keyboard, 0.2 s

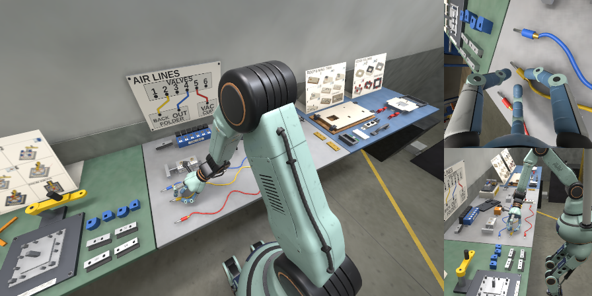R -183 634 286, -67 71 -21, 68 71 21, 27, tips 0 -22 146, 19 10 146, -19 10 146. Base. Head -25 48. Camera 1521, 0 74 67, 100 0 0

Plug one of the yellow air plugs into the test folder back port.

> a7 f13 s2
